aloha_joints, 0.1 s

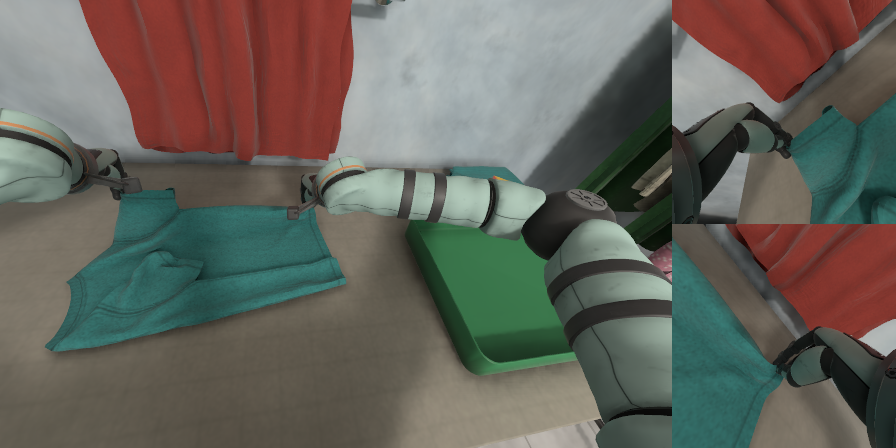R joints 95 62 -74 100 60 -72 95, 701 -169 767, 21 1 -98, 98 0 21, 0, tips 11 43 101, 18 47 105, 0 47 105. L joints 100 59 -69 94 69 -78 90, 722 152 830, 22 0 -98, -98 0 -22, 0, tips 11 -50 101, 18 -36 103, 4 -33 101. Torso joints 76. Base. Head -21 24. Camera 281 -33 1160, 63 -32 -70, -32 -94 13
[1.751, 1.029, -1.205, 1.643, 1.202, -1.367, 1.563, 0.00, 0.011, -0.050, 0.101, 0.018, -0.036, 0.103, 0.004, -0.033, 0.101, 1.659, 1.082, -1.295, 1.738, 1.049, -1.261, 1.659, 0.00, 0.011, 0.043, 0.101, 0.018, 0.047, 0.105, 0.000, 0.047, 0.105, 0.076, 0.000, 0.000, 0.000, -0.359, 0.422]

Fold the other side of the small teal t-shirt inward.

[1.740, 1.070, -1.199, 1.743, 1.172, -1.402, 1.636, 0.00, 0.019, -0.078, 0.080, 0.014, -0.014, 0.088, 0.005, -0.028, 0.098, 1.643, 1.098, -1.291, 1.787, 0.994, -1.277, 1.707, 0.00, 0.017, 0.068, 0.083, 0.016, 0.023, 0.092, 0.005, 0.033, 0.098, 0.076, 0.000, 0.000, 0.000, -0.359, 0.422]
